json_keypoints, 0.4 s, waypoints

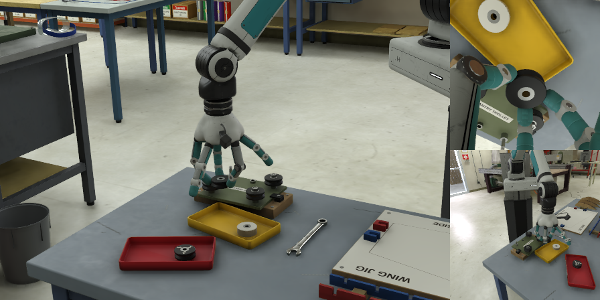R 662 124 108, 0 0 -100, 50 -86 0, 38, tips 0 -28 147, 112 -36 129, 17 22 148, -15 21 147, -112 -37 129. Base. Camera 965 1485 690, -21 -91 -35, -97 24 -4
{"arm": {"points": [661.4, 123.5, 227.7, 647.1, 149.0, 107.8, 676.3, 99.1, 107.6], "thumb": [0.0, -27.6, 146.8], "index": [111.6, -35.9, 129.4], "middle": [16.9, 21.9, 147.9], "ring": [-15.0, 20.7, 147.4], "little": [-111.7, -36.7, 129.3]}, "base": [0.0, 0.0, 0.000]}

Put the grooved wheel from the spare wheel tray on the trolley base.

{"arm": {"points": [642.4, 70.0, 228.5, 621.9, 78.6, 108.6, 662.2, 61.7, 108.5], "thumb": [0.0, -19.2, 143.4], "index": [111.5, -35.8, 129.5], "middle": [10.7, 15.2, 144.7], "ring": [-10.0, 15.3, 144.4], "little": [-111.6, -36.7, 129.4]}, "base": [-0.3, -0.1, 0.000]}
